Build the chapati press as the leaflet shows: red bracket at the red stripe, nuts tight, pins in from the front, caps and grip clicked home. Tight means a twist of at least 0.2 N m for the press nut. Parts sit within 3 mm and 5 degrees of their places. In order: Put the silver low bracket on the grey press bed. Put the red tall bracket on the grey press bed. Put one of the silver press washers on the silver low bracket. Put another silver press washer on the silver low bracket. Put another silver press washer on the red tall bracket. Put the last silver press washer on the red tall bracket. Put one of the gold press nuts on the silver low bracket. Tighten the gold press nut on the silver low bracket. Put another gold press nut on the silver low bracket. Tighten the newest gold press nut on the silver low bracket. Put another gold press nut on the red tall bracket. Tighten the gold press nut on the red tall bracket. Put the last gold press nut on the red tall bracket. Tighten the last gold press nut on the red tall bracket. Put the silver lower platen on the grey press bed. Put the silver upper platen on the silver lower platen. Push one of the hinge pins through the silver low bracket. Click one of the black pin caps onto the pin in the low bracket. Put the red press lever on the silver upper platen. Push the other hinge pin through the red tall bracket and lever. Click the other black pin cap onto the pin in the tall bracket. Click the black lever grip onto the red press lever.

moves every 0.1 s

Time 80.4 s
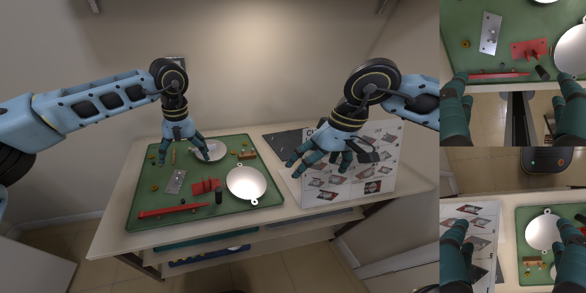C541 R565575316500600500401500487112t519434631i519566631m481566631r481434631e620536265 L473577330500600500599500513112t519566631i519434631m481434631r481566631e413535285 E493541

R499499499 L499499499
R499497499 L499497499
R499490499e499490501 L499490499e501491500
R499481498e499482501 L499481499e501483500
R499472498e499474501 L499472498e501475500
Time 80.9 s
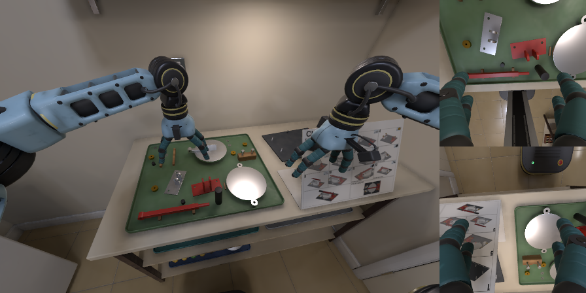C541 R565574316500600500401500487112t519434631i519566631m481566631r481434631e620535264 L473577330500600500599500513112t519566631i519434631m481434631r481566631e413534284 E493541

R499469498e499472501 L499469498e501473500
R499471499e499472501 L499471498e501474501
R499472499e499473501 L499473499e501474501
R499474499e499473501 L499474499e501475501
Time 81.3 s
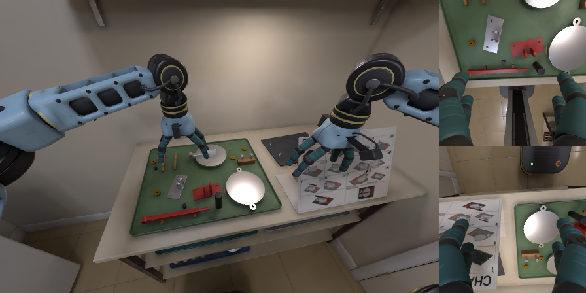C541 R565573316500600500401500487112t519434631i519566631m481566631r481434631e619535265 L473576330500600500599500513112t519566631i519434631m481434631r481566631e413534284 E493541

R499474499e500474501 L499475499e500475501
R499479498e500475500 L499479498e499476501
R499487498
hold
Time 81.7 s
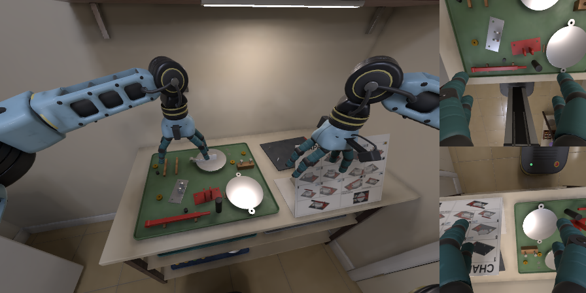C541 R565574316500600500401500487112t519434631i519566631m481566631r481434631e620535265 L473577330500600500599500513112t519566631i519434631m481434631r481566631e413534284 E493541

hold
hold
hold
hold
